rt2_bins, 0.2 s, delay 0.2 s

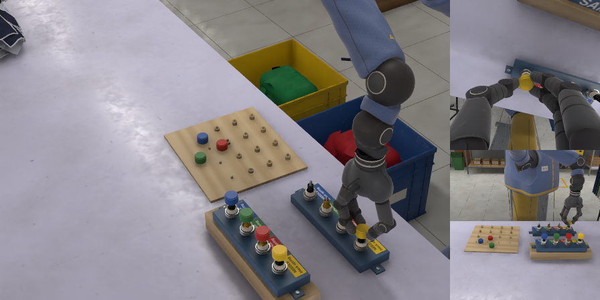R 699 -368 993, 0 1 -100, -43 -90 -1, 17, tips 0 -21 176, 15 18 178, -15 19 178. Base. Camera 1848 -162 2124, -71 -32 -62, -38 92 -4

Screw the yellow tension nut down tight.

0 129 128 128 129 128 54 251 128 128 128 128 128 128 128 128 128 128 128 128
